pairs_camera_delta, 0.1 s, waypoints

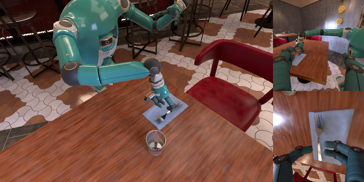R 140 80 729, 34 73 59, -59 -32 74, 26, tips 0 -23 130, 12 20 131, -12 21 131. L 158 -409 859, -60 66 -45, -79 -41 46, 126, tips 0 75 145, 12 -74 147, -12 -74 147. Camera 659, -7 -67 -74

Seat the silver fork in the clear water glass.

R: position x=+2 y=+5 z=+4 rotation rx=+2.2 ry=-1.9 rz=+1.7 grip=-1 thumb thumb_x=+0 thumb_y=-1 thumb_z=+0 index index_x=+0 index_y=+0 index_z=+0 middle middle_x=+0 middle_y=+0 middle_z=+0 | L: position x=+0 y=+0 z=+0
